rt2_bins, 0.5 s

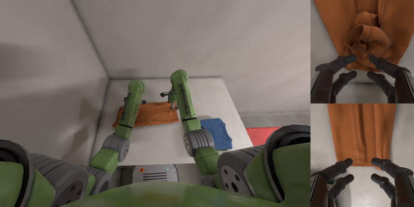R 502 -145 110, 0 0 -100, 100 8 0, 35, tips 19 -25 146, 18 25 146, -18 26 147, -18 -26 147. L 500 166 70, 0 38 -93, -100 1 0, 21, tips 18 19 146, 18 -18 146, -18 -18 146, -18 18 146. Base. Head -3 58. Camera 102 -4 775, 53 -3 -85, -5 -100 0

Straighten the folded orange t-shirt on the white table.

0 128 128 128 128 128 128 184 128 128 128 128 128 128 128 128 128 128 128 128 125 128 107 128 128 128 210 128 128 128 128 129 128 128 128 128 128 128 128 128 128 128 128 128
